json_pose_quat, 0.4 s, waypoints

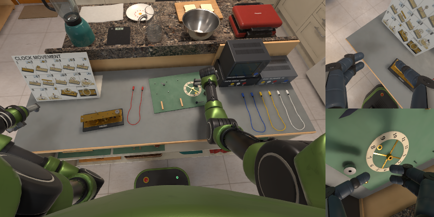R 677 -297 55, 40 21 -89, 17 94 29, 36, tips 0 -27 129, 12 26 130, -12 26 130. L 388 535 336, 39 38 -84, 70 -71 0, 67, tips 0 43 145, 12 -41 147, -12 -41 147. Base. Camera 96 -4 923, 44 -3 -90, -7 -100 0
{"right": {"position": [0.677, -0.297, 0.055], "rotation": [0.191, 0.112, 0.967, 0.130], "gripper": 0.036, "thumb": [0.000, -0.027, 0.129], "index": [0.012, 0.026, 0.130], "middle": [-0.012, 0.026, 0.130]}, "left": {"position": [0.388, 0.535, 0.336], "rotation": [0.107, -0.887, -0.365, -0.263], "gripper": 0.067, "thumb": [0.000, 0.043, 0.145], "index": [0.012, -0.041, 0.147], "middle": [-0.012, -0.041, 0.147]}, "base": [0.000, 0.000, 0.000]}

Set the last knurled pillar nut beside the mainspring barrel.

{"right": {"position": [0.679, -0.323, 0.054], "rotation": [0.130, -0.114, 0.983, 0.064], "gripper": 0.037}, "left": {"position": [0.388, 0.535, 0.335], "gripper": 0.066, "thumb": [0.000, 0.042, 0.145], "index": [0.012, -0.041, 0.146], "middle": [-0.012, -0.041, 0.146]}}
